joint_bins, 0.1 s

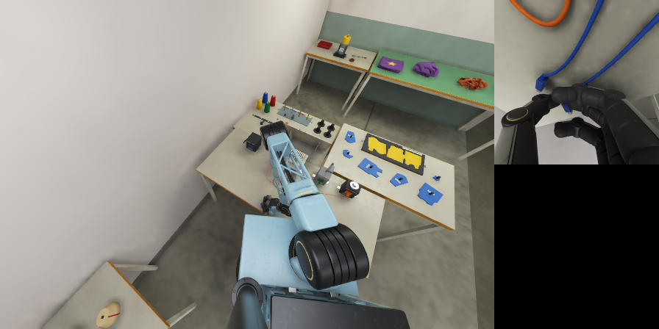R joints -17 94 -12 122 -35 -67 -146, 406 112 10, 25 46 -85, -94 -9 -32, 11, tips 0 -39 174, 30 -23 137, 0 -5 166, -30 -22 139. Torso joints 874. Base. Camera 9 210 1211, 53 5 -85, 9 -100 0

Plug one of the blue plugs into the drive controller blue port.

128 128 128 128 128 128 128 18 128 128 128 128 128 128 128 128 128 128 128 128 128 128 128 128
